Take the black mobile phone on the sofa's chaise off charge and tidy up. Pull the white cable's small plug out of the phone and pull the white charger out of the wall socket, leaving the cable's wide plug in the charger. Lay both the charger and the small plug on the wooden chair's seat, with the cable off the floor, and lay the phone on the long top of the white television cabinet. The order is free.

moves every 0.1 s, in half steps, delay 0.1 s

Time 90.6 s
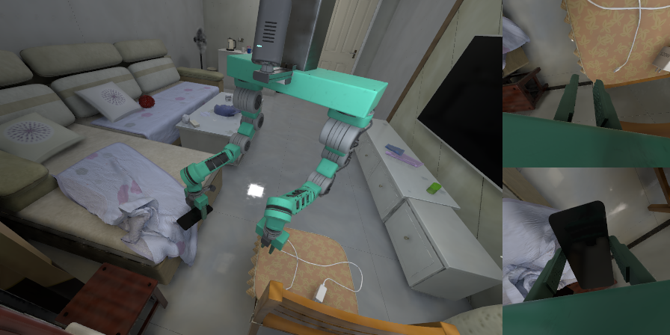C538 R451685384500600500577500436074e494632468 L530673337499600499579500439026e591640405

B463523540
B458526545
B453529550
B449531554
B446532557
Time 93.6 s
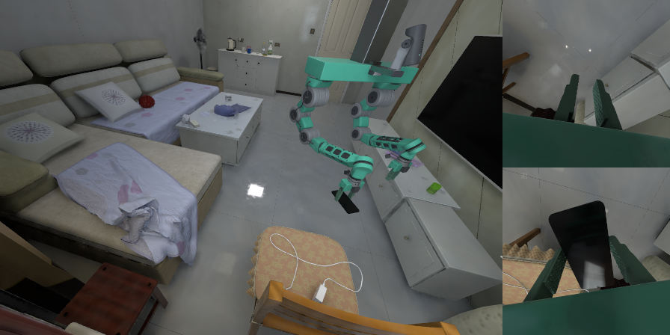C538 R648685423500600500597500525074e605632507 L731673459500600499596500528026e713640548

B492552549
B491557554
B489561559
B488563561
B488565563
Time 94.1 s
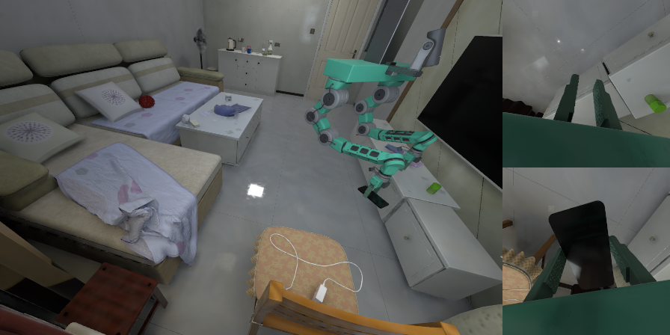C538 R697685436500600500590500543074e638632510 L772673489501600499589500546026e736640572

B488567565
B488569566
B488569565
B487569566
B487567565
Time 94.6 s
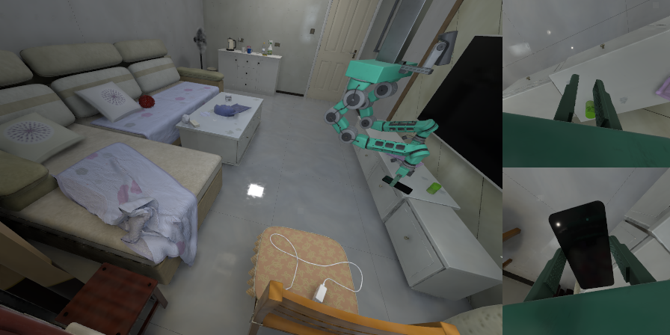C538 R753685467500600500577500564074e677632524 L812673536501600499575500567026e757640609

B488564562
B490561558
B491558555
B491553551
B492547545
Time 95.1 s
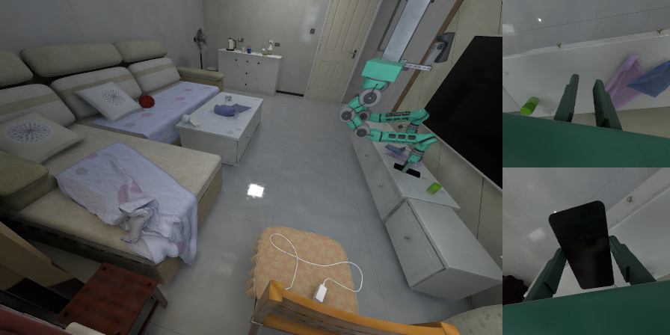C538 R796685508500600500560500580074e710632546 L838673589501600499557500582026e768640647

B493541540
B495534533
B496527527
B497520519
B498513512
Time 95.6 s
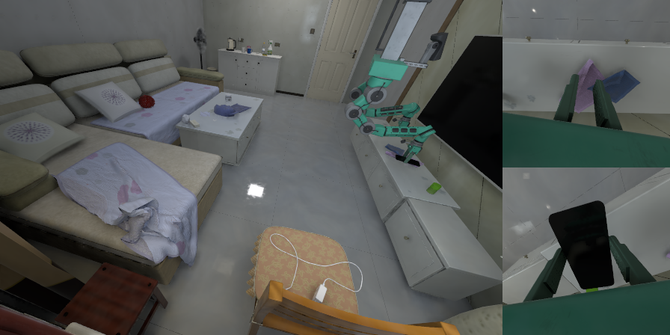C538 R818685538500600500548500588074e727632563 L848673625501600499545500589026e770640671

B500506505
hold
hold
hold
hold
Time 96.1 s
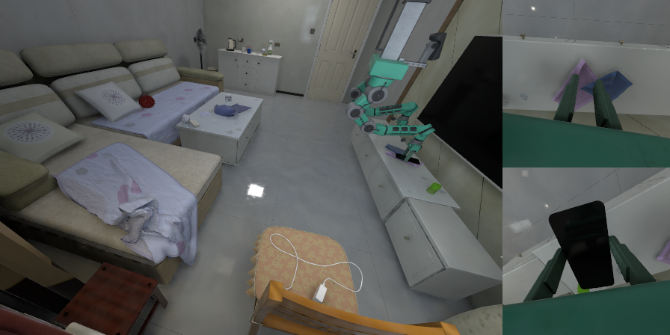C538 R821685542500600500546500589074e729632566 L849673629501600499543500590026e770640674

hold
hold
hold
R511504501500496500500
R526510506500492500500
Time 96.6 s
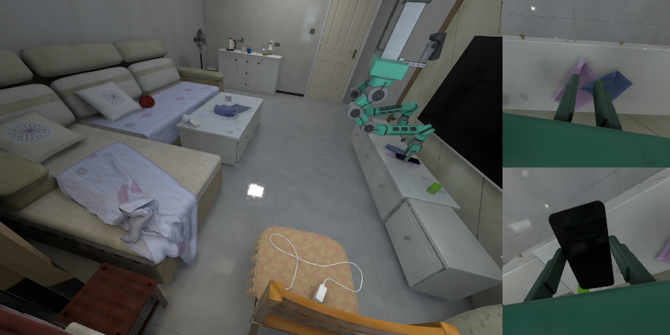C538 R821685543500600500546500589074e729632566 L849673630501600499543500590026e770640674

R550520511500486500500
R572528513500482500500
R585542513498478499500
R587554514499478497500
R575570510499482497500
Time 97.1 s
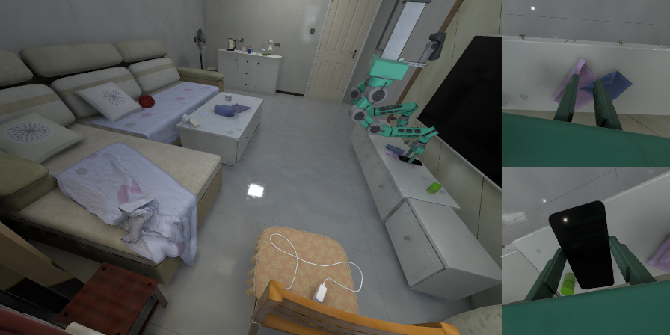C538 R834691545499600500534500594074e742632564 L849673630501600499543500590026e770640674

R563584504501488498500
R546594498501492498500
R534594495
R523582494
R515564496
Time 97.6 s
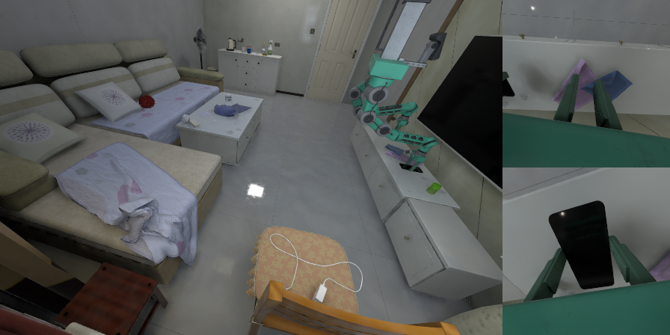C538 R849713546499600501523499597074e758632562 L849673630501600499543500590026e770640674

R508540497
R504528497
R503522499
R501522498
R503518499
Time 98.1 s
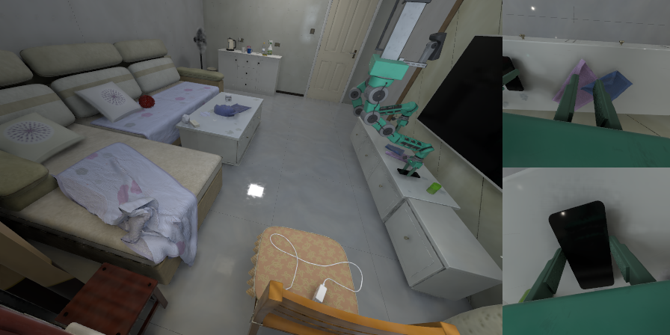C538 R851724546500600500523500597074e763632561 L849673630501600499543500590026e770640674

R500518500
R500510500
hold
hold
R500502500500500500515
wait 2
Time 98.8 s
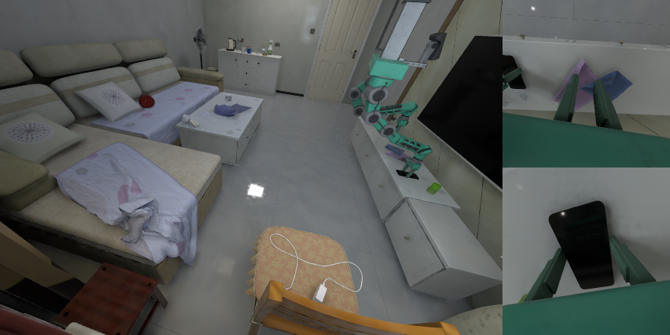C538 R851728546500600500523500597074e764632561 L849673630501600499543500590026e770640674

hold
hold
hold
hold
hold
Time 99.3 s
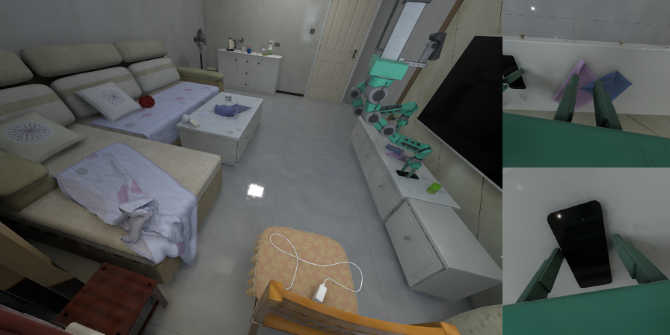C538 R852727546500600500524500597089e764632561 L849673630501600500543500590026e770640674

R496500494
R497490496
R496470498
R497450501
R487438505
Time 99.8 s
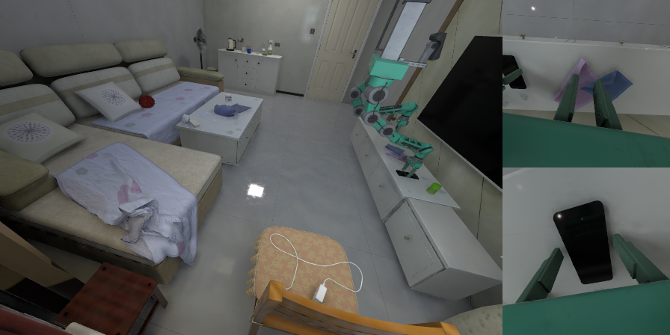C538 R851723545500600500524500597089e763632561 L849673630501600499543500590026e770640674

R470432507
R452426512
R439422515
R437422515
R442428514
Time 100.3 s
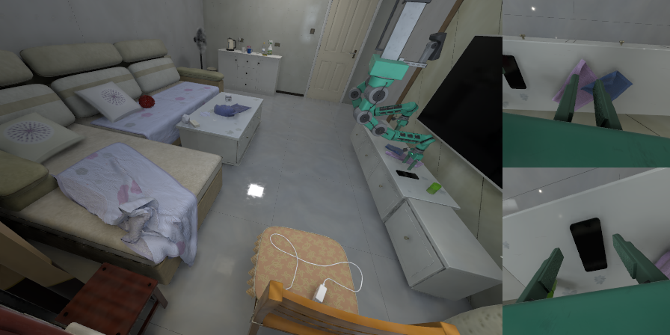C538 R841704548501600500524500597089e749633564 L849673630501600499543500590026e770640674

R454440511
R469458509
R484478505
hold
hold
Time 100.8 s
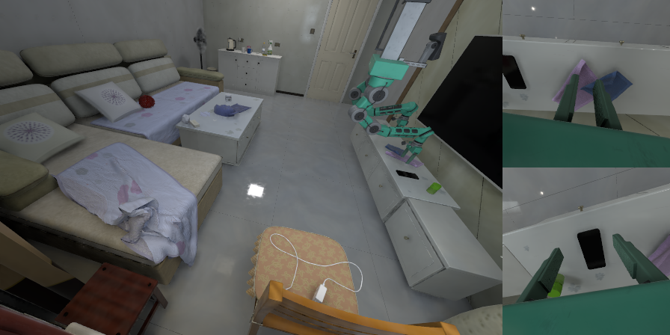C538 R832693550501600500524500597089e739632566 L849673630501600499543500590026e770640674

hold
hold
hold
B498497498
B496491494
R495500497 B493484489
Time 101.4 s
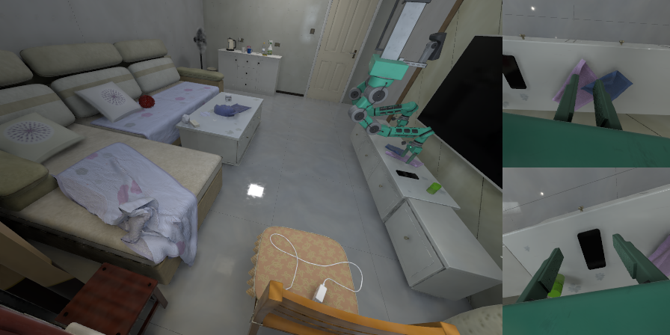C538 R832693550500600500524500597089e738632565 L849673629501600499543500590026e770640674

B489477484
R494500495 B486471479
B483466476
B481461473
B478457469
